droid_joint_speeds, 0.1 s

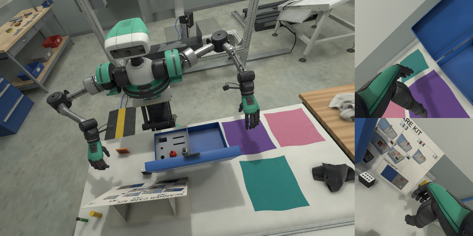R joints 89 73 -82 124 -121 70 -125, 481 -244 1010, 0 -1 -100, 100 1 0, 49, tips 15 15 125, 21 79 126, 4 79 125, -12 79 122, -28 81 109. L joints 62 113 -60 109 102 -48 -1, 401 518 1048, 1 0 -100, -100 0 -1, 96, tips 15 12 123, 21 -106 124, 4 -106 125, -13 -107 122, -28 -104 102. Torso joints 280. Base. Camera 894 201 1781, -62 -4 -78, 12 98 -14

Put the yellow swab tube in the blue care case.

[-0.03, 0.01, 0.05, -0.45, 0.18, -0.20, -0.45, 0.48, 0.000, 0.000, 0.000, 0.000, 0.000, 0.000, 0.000, 0.000, 0.000, 0.000, 0.000, 0.000, 0.000, 0.000, 0.000, 0.00, 0.00, 0.00, 0.00, 0.00, 0.00, 0.00, 0.00, 0.000, 0.000, 0.000, 0.000, 0.000, 0.000, 0.000, 0.000, 0.000, 0.000, 0.000, 0.000, 0.000, 0.000, 0.000, 0.000, 0.000, 0.000, 0.00]
